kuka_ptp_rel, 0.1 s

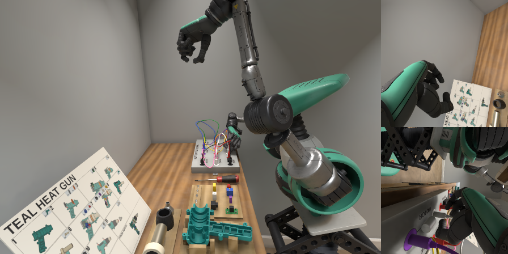R joints 110 118 -90 119 150 -89 -140, 331 -348 60, 55 50 -67, -62 78 8, 13, tips 18 27 107, 17 67 107, 7 43 75, -10 39 67, -22 39 59. L joints 150 11 -39 45 63 -116 -15, 479 134 534, 34 20 -92, -72 68 -12, 13, tips 17 -27 107, 17 -66 107, 6 -44 75, -10 -40 66, -21 -39 59. Torso joints 148. Base. Camera 412 848 536, 10 -96 -27, -99 -9 -5

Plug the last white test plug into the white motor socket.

R: PTP_REL {A1 0.67, A2 -0.63, A3 3.23, A4 -0.78, A5 1.55, A6 -1.80, A7 3.09}
R: GRIP(12.7)
R: SET_ring({ring_x 0.0, ring_y 0.4, ring_z -1.4})
L: GRIP(12.5)
